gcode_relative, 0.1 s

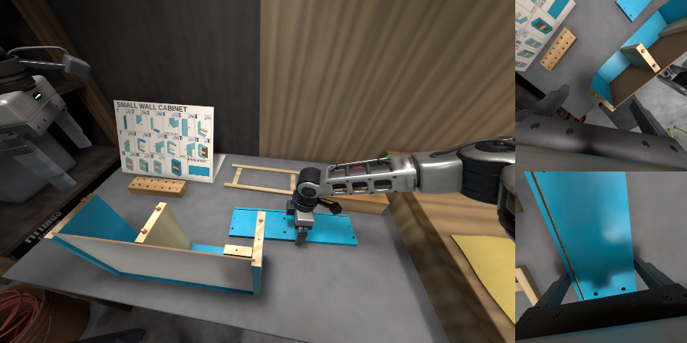R 409 -131 13, 0 0 -100, -100 7 0, 109. L 358 330 342, 1 0 -100, -91 -42 -1, 110. Base. Head 0 44. Camera 122 0 540, 72 0 -70, 0 -100 0

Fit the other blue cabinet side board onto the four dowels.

T1 G91 G1 X0.0 Y0.0 Z0.0 A0.0 B0.0 C0.0 S69.2
